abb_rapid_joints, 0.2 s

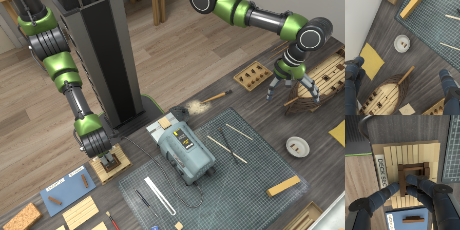R joints 7 -1 73 -5 -107 -9, 373 -264 38, 9 1 -100, 100 3 9, 11, tips 0 -14 143, 12 15 147, -12 14 147. L joints 15 26 73 11 -110 16, 658 353 253, 45 12 -88, -75 -49 -45, 126, tips 0 75 145, 12 -74 147, -12 -74 147. Torso joints 843. Base. Camera 809 -265 934, -42 31 -85, 59 81 0
T_ROB_R: MoveAbsJ [7.4,-1.1,73.1,-5.0,-106.5,-9.4], vmax, fine, tool0;
T_ROB_R: g_MoveTo 11.2;
T_ROB_R: Set_thumb [0.0,-14.0,143.3];
T_ROB_R: Set_index [11.5,14.6,146.9];
T_ROB_R: Set_middle [-11.5,14.0,146.6];
T_ROB_L: MoveAbsJ [14.9,26.4,72.9,10.9,-109.6,16.3], vmax, fine, tool0;
T_ROB_L: g_MoveTo 126.1;
T_ROB_L: Set_thumb [0.0,75.2,145.4];
T_ROB_L: Set_index [11.5,-74.1,146.5];
T_ROB_L: Set_middle [-11.5,-74.1,146.5];
Set_torso [842.5];
Set_base [0.0,0.0,0.0];

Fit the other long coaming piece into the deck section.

T_ROB_R: MoveAbsJ [7.5,-1.8,75.5,-5.0,-108.2,-9.6], vmax, fine, tool0;
T_ROB_R: g_MoveTo 16.8;
T_ROB_R: Set_thumb [0.0,-19.7,145.4];
T_ROB_R: Set_index [11.5,14.2,146.7];
T_ROB_R: Set_middle [-11.5,14.2,146.6];
T_ROB_L: MoveAbsJ [14.9,26.3,73.0,11.0,-109.6,16.3], vmax, fine, tool0;
Set_base [-0.1,0.0,0.0];
